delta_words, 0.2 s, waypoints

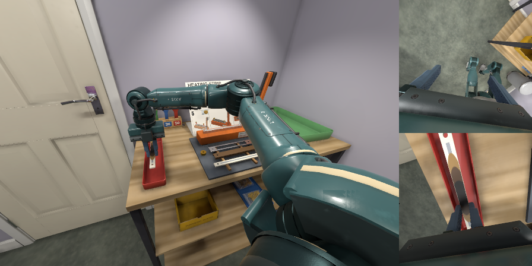R -181 316 407, 0 100 0, 96 0 28, 18. L -394 164 -70, 0 100 0, 74 0 67, 110. Base. Head -42 29. Camera 383, 0 49 87, 100 0 0

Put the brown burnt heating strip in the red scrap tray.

R right 0 close 18 L right 0 B500500500
